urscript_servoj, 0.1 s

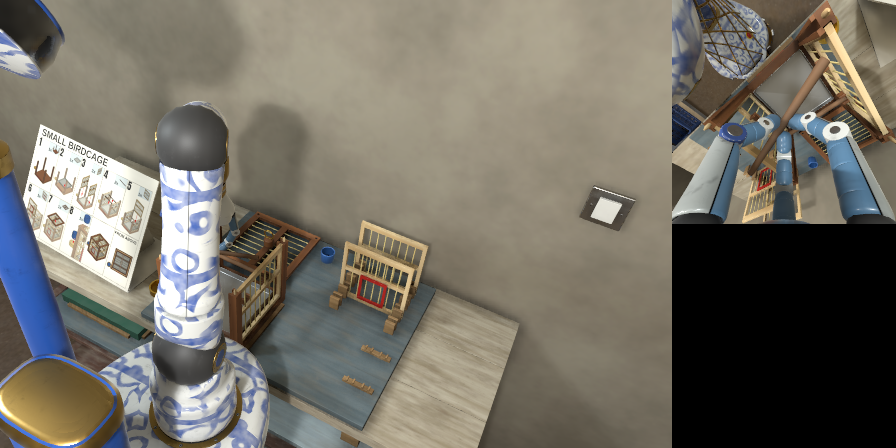R joints -9 9 22 123 -4 49 16, 362 175 255, -1 0 -100, 95 32 -1, 12, tips 0 -13 148, 13 7 146, -12 7 146. Torso joints 585. Base. Camera -366 -392 1107, 71 29 -64, 44 -89 9
servoj([-0.1610, 0.1534, 0.3923, 2.1519, -0.0782, 0.8567, 0.2729])
rq_move(233)
set_thumb([0.000, -0.013, 0.148])
set_index([0.013, 0.007, 0.146])
set_middle([-0.012, 0.007, 0.146])
set_torso([0.585])
set_base([0.000, 0.000, 0.0000])

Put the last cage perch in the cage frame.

servoj([-0.1866, 0.1888, 0.3956, 2.1655, -0.0918, 0.8056, 0.3378])
rq_move(254)
set_thumb([0.000, -0.002, 0.143])
set_index([0.008, -0.002, 0.143])
set_middle([-0.008, -0.002, 0.142])
